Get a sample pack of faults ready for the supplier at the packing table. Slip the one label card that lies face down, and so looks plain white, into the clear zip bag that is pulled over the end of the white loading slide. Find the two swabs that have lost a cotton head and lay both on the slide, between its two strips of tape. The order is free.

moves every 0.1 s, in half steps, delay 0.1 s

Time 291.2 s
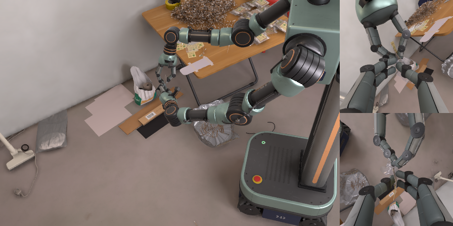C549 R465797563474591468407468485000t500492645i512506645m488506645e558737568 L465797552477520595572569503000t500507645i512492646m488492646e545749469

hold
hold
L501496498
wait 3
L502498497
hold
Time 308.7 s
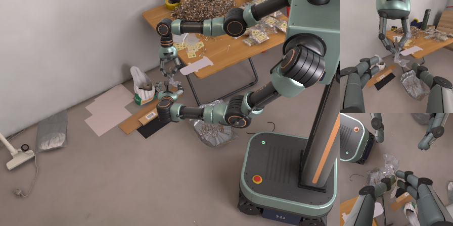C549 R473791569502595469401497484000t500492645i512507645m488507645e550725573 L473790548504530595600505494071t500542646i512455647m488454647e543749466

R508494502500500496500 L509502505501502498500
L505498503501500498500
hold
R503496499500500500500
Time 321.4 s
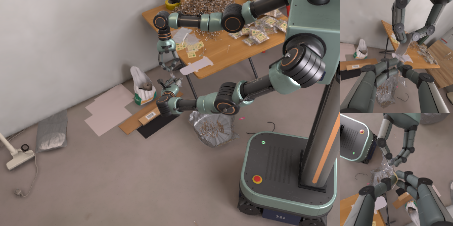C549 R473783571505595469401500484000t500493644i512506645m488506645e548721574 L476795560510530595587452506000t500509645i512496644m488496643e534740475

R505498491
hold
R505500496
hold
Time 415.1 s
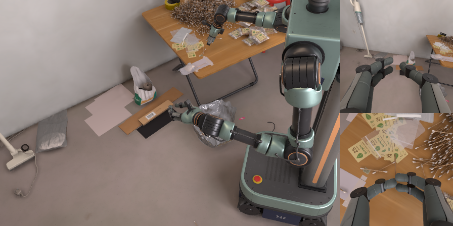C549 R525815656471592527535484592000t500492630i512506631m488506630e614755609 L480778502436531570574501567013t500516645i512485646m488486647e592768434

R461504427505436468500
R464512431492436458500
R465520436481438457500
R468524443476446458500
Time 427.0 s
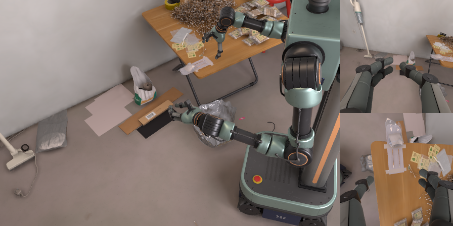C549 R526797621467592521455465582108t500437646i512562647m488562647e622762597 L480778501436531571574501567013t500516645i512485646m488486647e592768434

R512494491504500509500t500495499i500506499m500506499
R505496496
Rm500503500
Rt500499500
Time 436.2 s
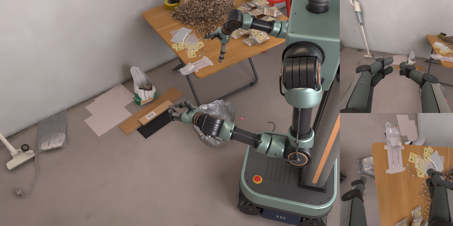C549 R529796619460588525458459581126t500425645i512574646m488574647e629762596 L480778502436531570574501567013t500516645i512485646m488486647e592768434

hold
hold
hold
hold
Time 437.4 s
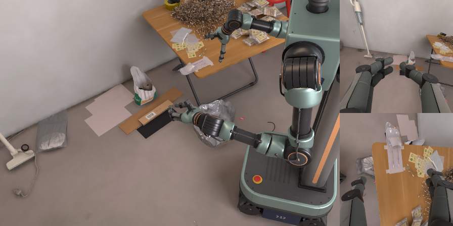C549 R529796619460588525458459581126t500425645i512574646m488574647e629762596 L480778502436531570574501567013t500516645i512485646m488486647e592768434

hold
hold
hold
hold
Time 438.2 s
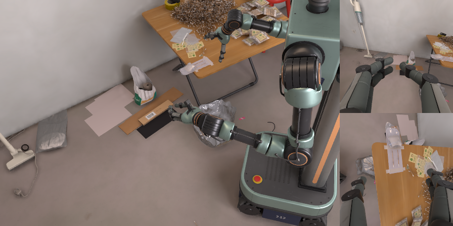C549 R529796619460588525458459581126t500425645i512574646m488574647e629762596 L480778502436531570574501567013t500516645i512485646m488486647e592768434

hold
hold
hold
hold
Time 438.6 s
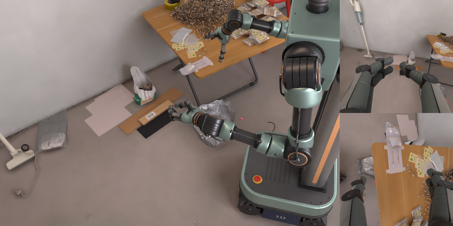C549 R529796619460588525458459581126t500425645i512574646m488574647e629762596 L480778502436531570574501567013t500516645i512485646m488486647e592768434

hold
hold
hold
hold
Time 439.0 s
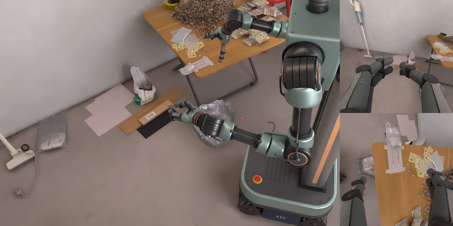C549 R529796619460588525458459581126t500425645i512574646m488574647e629762596 L480778502436531570574501567013t500516645i512485646m488486647e592768434

hold
hold
hold
hold
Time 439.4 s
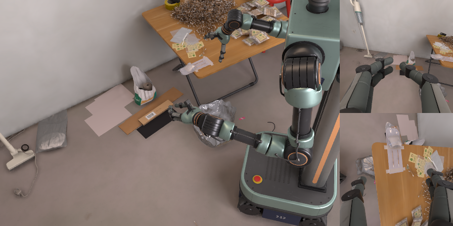C549 R529796619460588525458459581126t500425645i512574646m488574647e629762596 L480778502436531570574501567013t500516645i512485646m488486647e592768434

hold
hold
hold
hold
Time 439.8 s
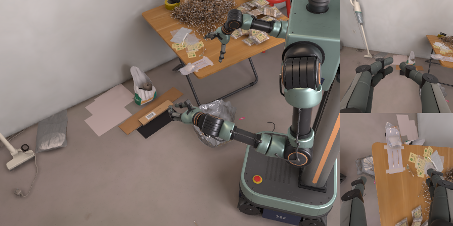C549 R529796619460588525458459581126t500425645i512574646m488574647e629762596 L480778502436531570574501567013t500516645i512485646m488486647e592768434

hold
hold
hold
hold
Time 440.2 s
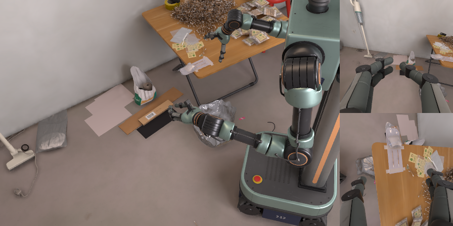C549 R529796619460588525458459581126t500425645i512574646m488574647e629762596 L480778502436531570574501567013t500516645i512485646m488486647e592768434

hold
hold
hold
hold
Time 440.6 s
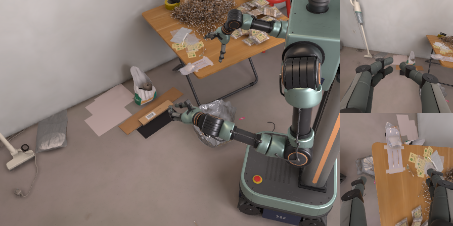C549 R529796619460588525458459581126t500425645i512574646m488574647e629762596 L480778502436531570574501567013t500516645i512485646m488486647e592768434

hold
hold
hold
hold
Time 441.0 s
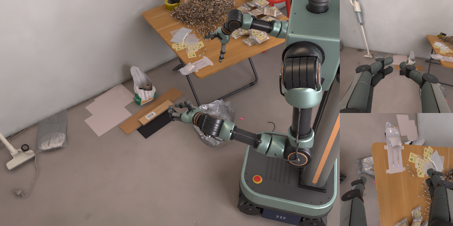C549 R529796619460588525458459581126t500425645i512574646m488574647e629762596 L480778502436531570574501567013t500516645i512485646m488486647e592768434

hold
hold
hold
hold
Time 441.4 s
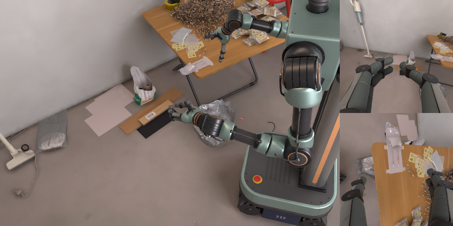C549 R529796619460588525458459581126t500425645i512574646m488574647e629762596 L480778502436531570574501567013t500516645i512485646m488486647e592768434

hold
hold
hold
hold
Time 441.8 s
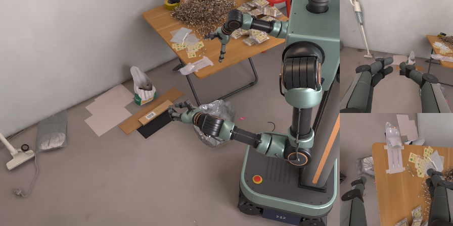C549 R529796619460588525458459581126t500425645i512574646m488574647e629762596 L480778502436531570574501567013t500516645i512485646m488486647e592768434

hold
hold
hold
hold
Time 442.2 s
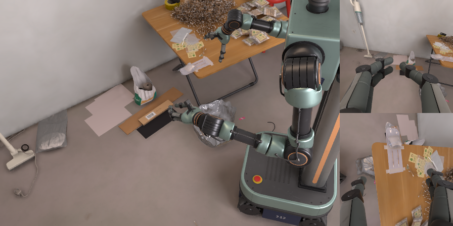C549 R529796619460588525458459581126t500425645i512574646m488574647e629762596 L480778502436531570574501567013t500516645i512485646m488486647e592768434

hold
hold
hold
hold
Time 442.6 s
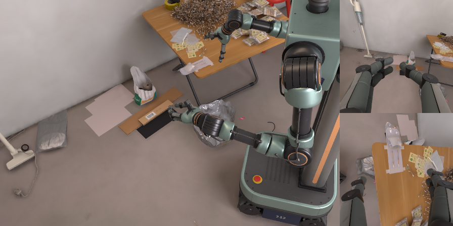C549 R529796619460588525458459581126t500425645i512574646m488574647e629762596 L480778502436531570574501567013t500516645i512485646m488486647e592768434

hold
hold
hold
hold
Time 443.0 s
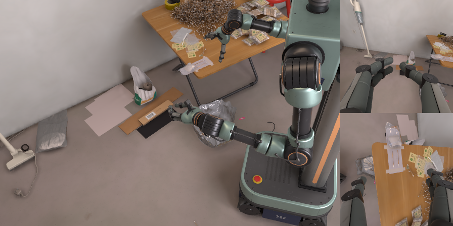C549 R529796619460588525458459581126t500425645i512574646m488574647e629762596 L480778502436531570574501567013t500516645i512485646m488486647e592768434

hold
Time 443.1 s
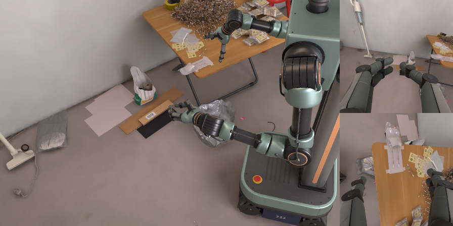C549 R529796619460588525458459581126t500425645i512574646m488574647e629762596 L480778502436531570574501567013t500516645i512485646m488486647e592768434

hold
hold
hold
hold
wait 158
done
